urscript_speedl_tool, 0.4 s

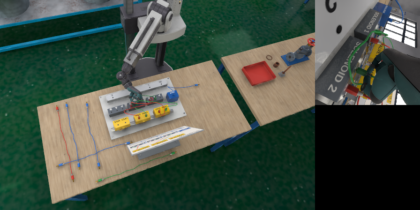R -32 1386 670, 2 38 -93, 100 -1 2, 0, tips 17 38 104, 19 58 104, 7 32 70, -8 29 63, -17 31 56. Base. Camera 2276, 8 90 43, 100 -9 0

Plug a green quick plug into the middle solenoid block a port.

speedl(in_tool([0.016, 0.000, 0.004, 0.00, 0.00, 0.00]), a=5)
rq_move(255)
set_thumb([-0.001, -0.007, 0.004])
set_index([-0.001, 0.005, 0.005])
set_middle([0.000, 0.000, 0.000])
set_ring([0.000, 0.000, 0.000])
set_little([0.001, 0.000, 0.003])
set_base([0.000, 0.000, 0.000])
